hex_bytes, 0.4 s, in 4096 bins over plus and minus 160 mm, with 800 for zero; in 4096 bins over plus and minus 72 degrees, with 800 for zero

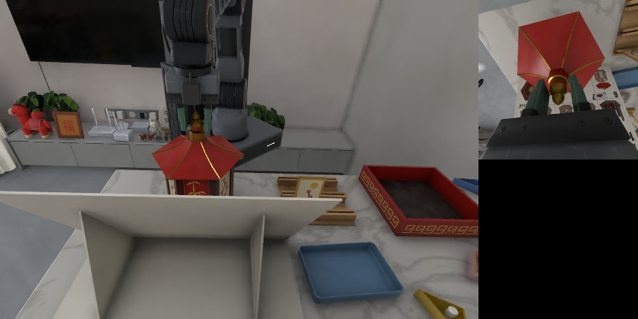R -81 227 474, 0 100 1, 100 0 3, 37. Base. Camera 462, 2 56 83, 100 -4 0

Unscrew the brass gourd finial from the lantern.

800800800800803D629B7800800800
